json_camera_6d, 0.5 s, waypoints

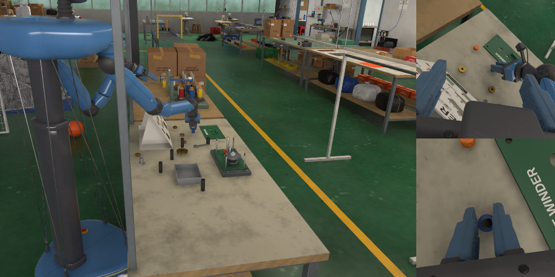R -97 -75 2284, 1 57 82, 100 5 -4, 21. L -353 -367 2135, 68 35 64, 67 4 -74, 94. Base. Camera 1621, 3 -93 -37
{"right": {"position": [-0.097, -0.075, 2.284], "rotation": [0.069, -0.821, 0.566, 0.998, 0.053, -0.045], "gripper": 0.021}, "left": {"position": [-0.353, -0.367, 2.135], "rotation": [0.285, -0.937, 0.203, 0.674, 0.045, -0.738], "gripper": 0.094}, "base": [0.000, 0.000, 0.000]}

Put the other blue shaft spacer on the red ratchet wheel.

{"right": {"position": [-0.069, -0.100, 2.219], "rotation": [0.111, -0.816, 0.568, 0.993, 0.073, -0.089], "gripper": 0.000}, "left": {"position": [-0.353, -0.367, 2.135], "rotation": [0.285, -0.937, 0.203, 0.674, 0.045, -0.738], "gripper": 0.094}, "base": [0.000, 0.000, 0.000]}
